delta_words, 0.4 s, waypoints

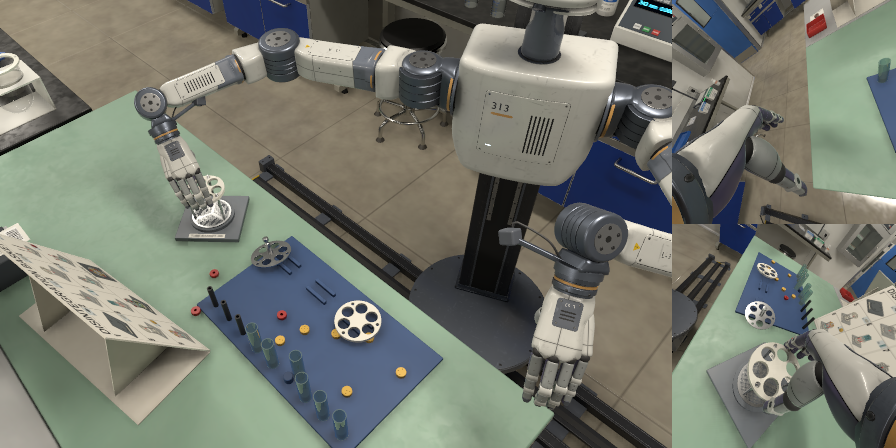R -374 894 943, 12 99 2, 44 -3 -90, 92, tips 15 -5 124, 20 103 125, 4 100 125, -12 97 122, -28 97 106. L 265 778 407, 0 100 0, 36 0 93, 96, tips 15 12 123, 21 -106 124, 4 -106 125, -13 -107 122, -28 -104 102. Base. Camera 1008, -4 74 67, 100 6 0

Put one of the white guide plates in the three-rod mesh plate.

R down 52 cw 1 close 15t501512502i499495501m500497500r500501500 L right 0 B500500500
